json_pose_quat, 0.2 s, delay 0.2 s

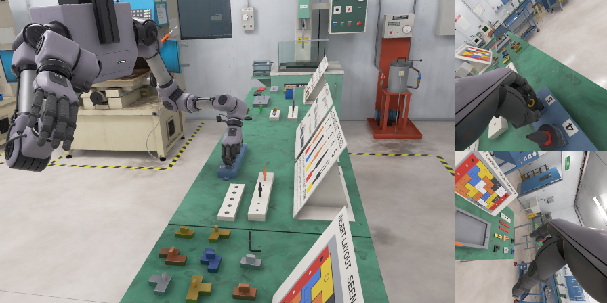R 484 -506 443, 2 -58 -82, 95 -23 19, 96, tips 15 -12 123, 26 105 124, 5 106 125, -16 106 122, -40 102 103. L 365 294 64, 1 0 -100, -25 97 0, 26, tips 15 -27 124, 22 -69 125, 5 -67 125, -11 -40 61, -27 -38 55. Base. Camera 1120 -871 666, -51 78 -38, 85 53 -6
{"right": {"position": [0.484, -0.506, 0.443], "rotation": [0.250, 0.765, 0.569, -0.170], "gripper": 0.096, "thumb": [0.015, -0.012, 0.123], "index": [0.026, 0.105, 0.124], "middle": [0.005, 0.106, 0.125], "ring": [-0.016, 0.106, 0.122], "little": [-0.040, 0.102, 0.103]}, "left": {"position": [0.365, 0.294, 0.064], "rotation": [0.006, -0.128, 0.992, 0.001], "gripper": 0.026, "thumb": [0.015, -0.027, 0.124], "index": [0.022, -0.069, 0.125], "middle": [0.005, -0.067, 0.125], "ring": [-0.011, -0.040, 0.061], "little": [-0.027, -0.038, 0.055]}, "base": [0.000, 0.000, 0.000]}

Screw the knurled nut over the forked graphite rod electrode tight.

{"right": {"position": [0.483, -0.506, 0.443]}, "left": {"position": [0.364, 0.294, 0.064], "rotation": [0.000, -0.405, 0.914, 0.004], "gripper": 0.029, "index": [0.023, -0.071, 0.125], "middle": [0.005, -0.070, 0.125], "little": [-0.027, -0.038, 0.057]}}
